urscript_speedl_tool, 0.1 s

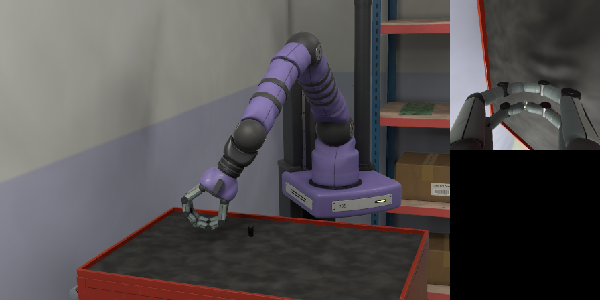R -92 530 1544, -54 84 0, 83 54 -15, 0, tips 18 -8 130, 18 5 130, -18 10 131, -18 -9 130. Camera 571, -1 22 97, 100 4 0

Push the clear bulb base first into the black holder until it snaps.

speedl(in_tool([0.014, 0.038, -0.077, 0.78, 0.12, -1.58]), a=5)
rq_move(255)
set_thumb([0.000, 0.000, 0.000])
set_index([0.000, 0.000, 0.000])
set_middle([0.000, 0.000, 0.000])
set_ring([0.000, 0.000, 0.000])
